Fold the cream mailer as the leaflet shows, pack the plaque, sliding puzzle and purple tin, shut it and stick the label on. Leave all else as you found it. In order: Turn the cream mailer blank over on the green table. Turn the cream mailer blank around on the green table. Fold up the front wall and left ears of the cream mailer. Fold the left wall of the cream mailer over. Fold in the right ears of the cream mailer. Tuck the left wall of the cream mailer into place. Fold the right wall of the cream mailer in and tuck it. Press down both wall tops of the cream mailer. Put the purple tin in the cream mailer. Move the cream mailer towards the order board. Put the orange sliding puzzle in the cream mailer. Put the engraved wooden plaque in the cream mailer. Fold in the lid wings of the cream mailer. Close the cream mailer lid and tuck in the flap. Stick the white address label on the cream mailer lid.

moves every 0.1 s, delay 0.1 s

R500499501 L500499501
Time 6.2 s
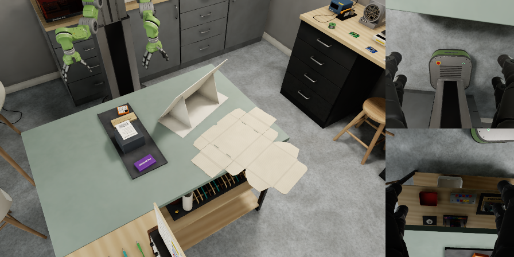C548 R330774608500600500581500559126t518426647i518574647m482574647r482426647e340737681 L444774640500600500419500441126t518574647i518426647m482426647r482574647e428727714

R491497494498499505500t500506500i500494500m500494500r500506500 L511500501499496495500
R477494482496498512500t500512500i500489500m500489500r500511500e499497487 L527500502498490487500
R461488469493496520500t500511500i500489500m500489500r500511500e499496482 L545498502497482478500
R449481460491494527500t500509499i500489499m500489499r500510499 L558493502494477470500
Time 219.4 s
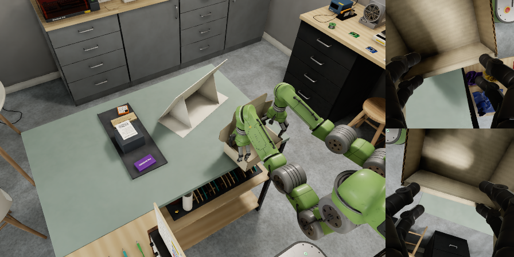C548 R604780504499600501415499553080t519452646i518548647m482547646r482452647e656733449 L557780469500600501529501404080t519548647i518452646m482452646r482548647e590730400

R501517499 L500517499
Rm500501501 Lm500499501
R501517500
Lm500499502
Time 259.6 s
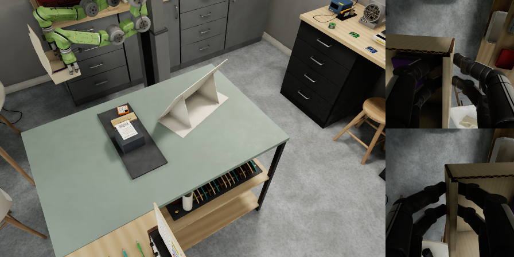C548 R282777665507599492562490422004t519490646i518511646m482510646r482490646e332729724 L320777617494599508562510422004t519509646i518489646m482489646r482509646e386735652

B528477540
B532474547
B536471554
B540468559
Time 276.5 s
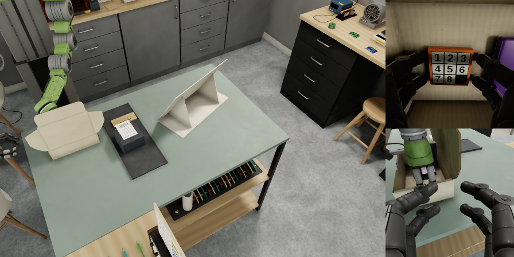C548 R297768466592534519520500402030t519477647i518523647m482523647r482477646e240725528 L335797495500600500588500547069t519543646i518458646m482458646r482542646e330730572

L500483502t500498500i500502500m500502500r500498500
L501465502t500494500i500508500m500508500r500492500
L502448502t500498500i500502500m500502500r500498500e501481500
L504443506500497500500t500496500i500506500m500506500r500494500e503479498
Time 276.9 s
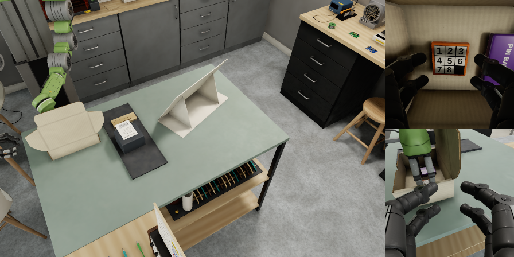C548 R297768466592534519520500402030t519477647i518523647m482523647r482477646e240725528 L335788495500600500588500548062t519539646i518462646m482462646r482539646e330727573

L516451513500491500500t500500501i500499500m500499500r500501500
L529467523501484500500
L543483534501477501500t500501500
L551491539501472501500
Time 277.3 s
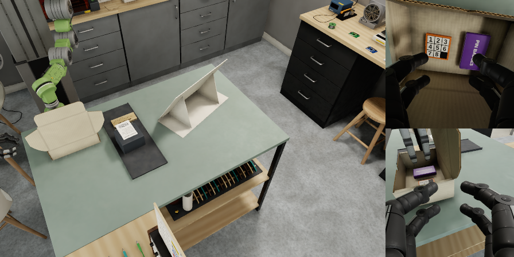C548 R297768466592534519520500402030t519477647i518523647m482523647r482477646e240724528 L343770501500600499579500561061t519539647i518462646m482462646r482538646e332721576

L555497543501470500500
L555498543501469500500
L555498543501469500500
L554498542501470500500
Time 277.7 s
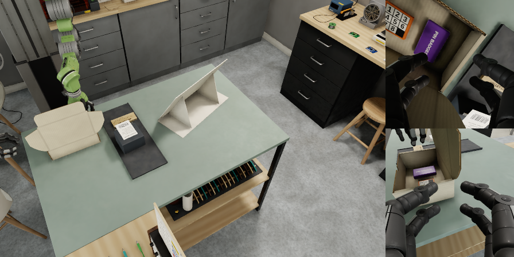C548 R297768466592534519520500402030t519477647i518523647m482523647r482477646e240724528 L366769517499600499547501588061t519539646i518462646m482462646r482539646e340721588

L552499538501470499500
L549501534501469499500
L544505525500469500500
L539509518500469500500e517503501
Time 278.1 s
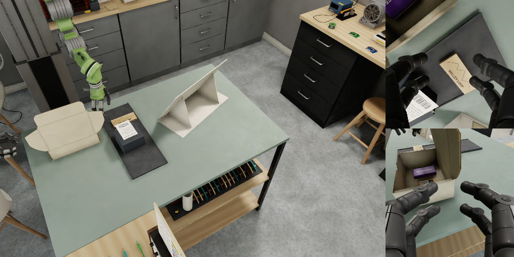C548 R297768466592534519520500402030t519477647i518523647m482523647r482477646e240724528 L388769531500600500504500600061t519539646i518462646m482462646r482539646e347720596

L536511513501469499500
L533511511500470499500
L528508510500475499500
L522506509500480500500
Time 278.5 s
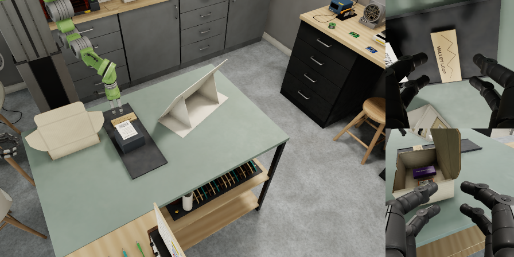C548 R297768466592534519520500402030t519477647i518523647m482523647r482477646e240724528 L403774536500600500461500592061t519539646i518462646m482462646r482539646e354720596

L512503505500489499500
L504501502
hold
L499499501500500500500
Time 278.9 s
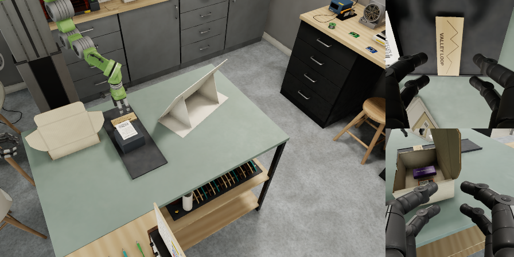C548 R297768466592534519520500402030t519477647i518523647m482523647r482477646e240724528 L407775537500600500449500586061t519539646i518462646m482462646r482539646e357720596

hold
hold
L499512501
L499525501
L499532501
